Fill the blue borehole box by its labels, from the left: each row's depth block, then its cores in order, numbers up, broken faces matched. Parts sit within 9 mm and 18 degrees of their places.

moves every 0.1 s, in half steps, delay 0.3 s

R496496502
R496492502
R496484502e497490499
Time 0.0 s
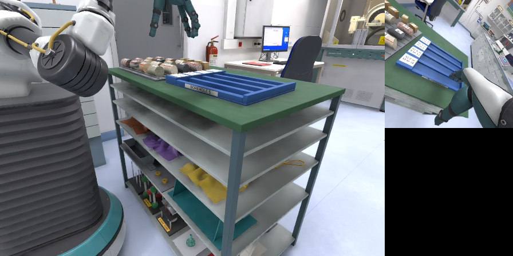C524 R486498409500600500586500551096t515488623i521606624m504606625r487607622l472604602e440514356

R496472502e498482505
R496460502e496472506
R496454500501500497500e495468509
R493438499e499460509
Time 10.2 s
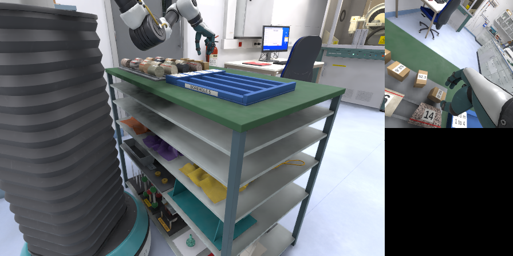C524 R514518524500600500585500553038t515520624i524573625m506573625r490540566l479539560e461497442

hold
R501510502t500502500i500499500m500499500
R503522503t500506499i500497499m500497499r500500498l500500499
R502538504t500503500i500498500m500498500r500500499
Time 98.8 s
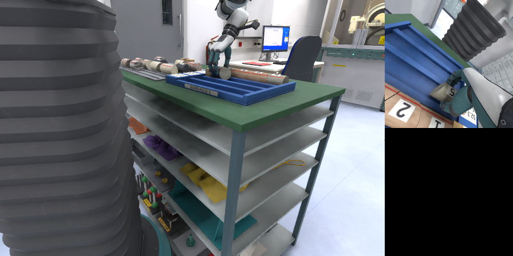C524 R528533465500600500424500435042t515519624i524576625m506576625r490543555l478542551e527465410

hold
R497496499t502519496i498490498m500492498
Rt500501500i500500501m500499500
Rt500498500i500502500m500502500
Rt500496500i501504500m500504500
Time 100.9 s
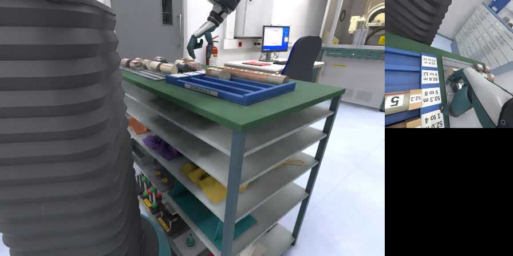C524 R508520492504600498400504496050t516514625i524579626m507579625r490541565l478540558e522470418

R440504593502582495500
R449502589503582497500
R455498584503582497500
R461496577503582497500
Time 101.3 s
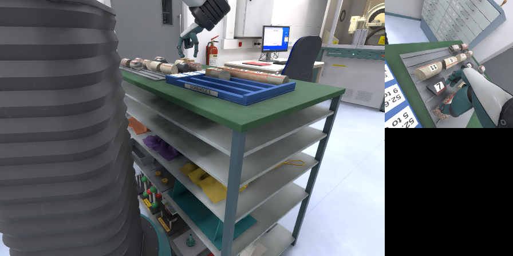C524 R494520510504600495412506547050t516514625i524579626m507579625r490540566l479539559e509482426

R463496570501582497500
R464496563501582497500
R462496558497582497500
R459496552497582497500
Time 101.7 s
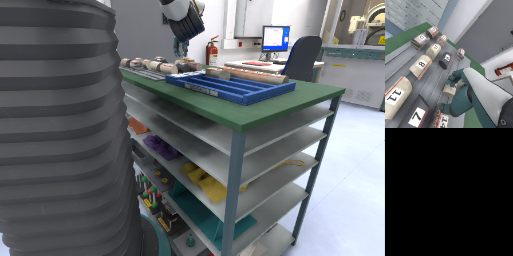C524 R485521527502600494448506585050t516514625i524579626m507579625r490540566l478539560e492491434

R451498549496582500500
R445502545494582501500
R437504540494582501500
R427506538495580498500
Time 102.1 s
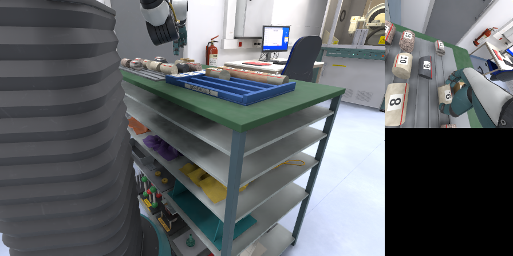C524 R478520539498600492500508600050t516514625i524579626m507579625r490540566l478539560e472493443

R424506530498574494500
R428502524499562494500
R440500517502546495500
R456496510502532495500
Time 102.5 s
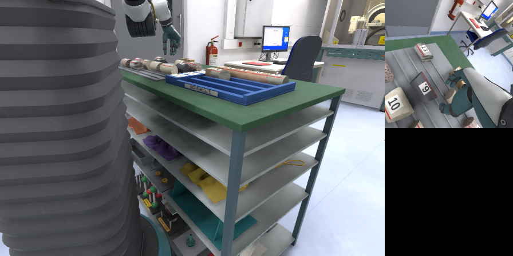C524 R466521547492599491551512585050t516514625i524579626m507579625r490540566l478539560e452488452

R476496504503518497500
R489496500
R497498497
hold
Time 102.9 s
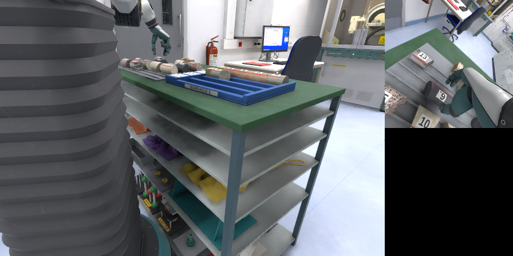C524 R454522552493600494577510564050t516514625i524579626m507579625r490540566l478539560e440480458

hold
R497508497t499497500i500504500m500504500
R498522496
R498536496
R501544497t500499500
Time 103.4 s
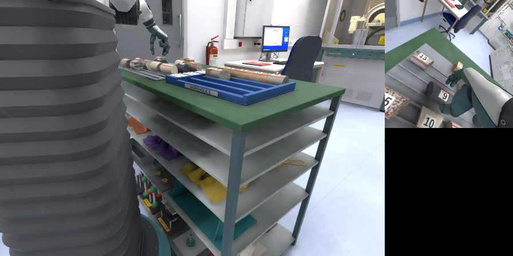C524 R453522552493600495579509561050t516514625i524579626m507579625r490540566l478539560e439479458

R499542498
R499534498500502500500
R497522499
R499512498
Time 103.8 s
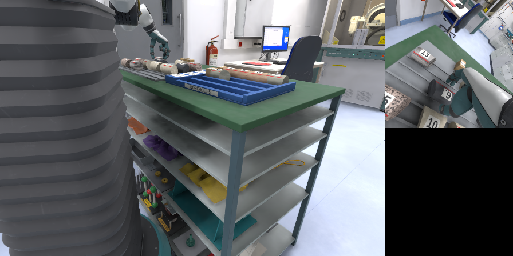C524 R453528552493600495579509561057t515511625i524583626m507583625r490540566l478539560e439479458

R498504496
hold
hold
hold
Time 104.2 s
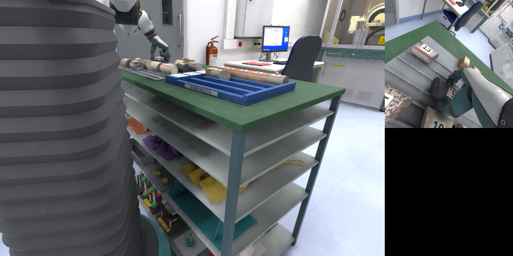C524 R453534552493600495579509560057t515511625i524583626m507583625r490540566l478539560e439479458

Rt500505500i500495500m500495500
hold
Rt500505500i500495500m500495500
Rt500504500i500495500m500495500
Rt500504500i500494500m500495500
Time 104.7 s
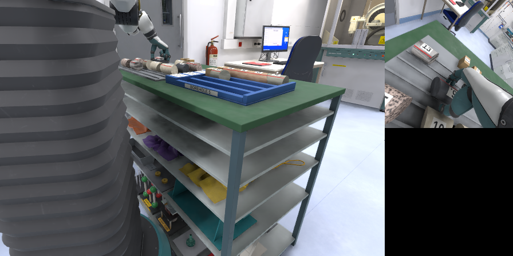C524 R453534552493600495579509560055t515512625i524582626m507582625r490540566l478539560e439479458

Rt500505499i499497499m500498499
Rt501519496i499492498m499492497r500501498l501501498
Rt503531492i498485497m499486496r500500497
R499488498t503535489i498482496m499484495r500500497l501500497
R499474498t503535489i498481496m500482495r500500497l500500498
R501448497500498500500i498480496r500500497l500500498
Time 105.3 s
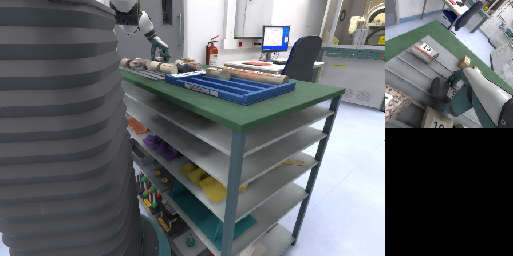C524 R453534552493600495579509560044t515517624i524576625m506577625r490540565l479539559e439479458

R505418496500496500500r500500497l500500498
R522404491499482503500r500500497l501501498
R549410481497462503500
R570438470495442504500r500501497l500501498
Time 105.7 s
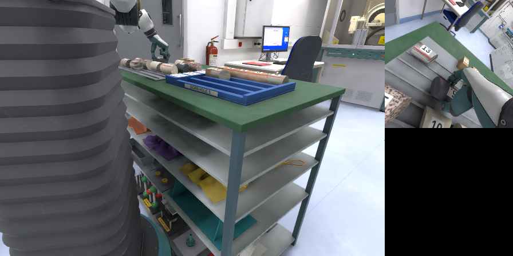C524 R453531552493600494579509561042t515519624i524576625m507576625r490540561l479540556e439479458

R578462463499430503500
R574478460501422502500
R566488455502420499500r499501499l500501498
R556492452504420498500
